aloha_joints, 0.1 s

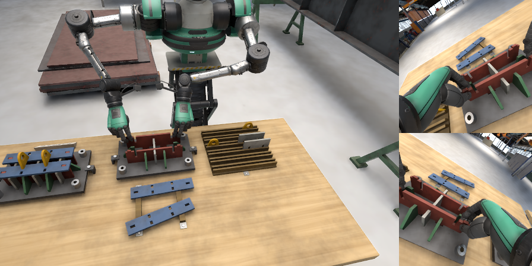R joints 73 88 -98 113 54 -28 49, 448 -350 95, 7 16 -98, 100 0 7, 2, tips 16 39 124, 24 56 125, 4 56 125, -10 43 56, -22 42 51. L joints 75 6 -99 91 30 -73 102, 450 -152 96, 7 -18 -98, -100 1 -7, 2, tips 15 -37 124, 24 -54 126, 7 -54 125, -11 -43 56, -22 -42 51. Torso joints 375. Base. Camera 1193 -227 794, -71 17 -68, 19 98 4
[1.300, 0.098, -1.729, 1.595, 0.521, -1.274, 1.778, 0.02, 0.015, -0.037, 0.124, 0.024, -0.054, 0.126, 0.007, -0.054, 0.125, -0.011, -0.043, 0.056, -0.022, -0.042, 0.051, 1.279, 1.531, -1.714, 1.980, 0.936, -0.491, 0.858, 0.02, 0.016, 0.039, 0.124, 0.024, 0.056, 0.125, 0.004, 0.056, 0.125, -0.010, 0.043, 0.056, -0.022, 0.042, 0.051, 0.375, 0.000, 0.000, 0.000]

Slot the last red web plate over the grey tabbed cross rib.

[1.305, 0.095, -1.744, 1.591, 0.521, -1.266, 1.791, 0.00, 0.015, -0.065, 0.111, 0.021, -0.039, 0.119, 0.005, -0.041, 0.118, -0.011, -0.043, 0.056, -0.022, -0.042, 0.051, 1.272, 1.525, -1.717, 1.975, 0.916, -0.483, 0.875, 0.00, 0.020, 0.067, 0.111, 0.021, 0.045, 0.120, 0.005, 0.041, 0.117, -0.010, 0.042, 0.056, -0.021, 0.041, 0.051, 0.374, 0.000, 0.000, 0.000]
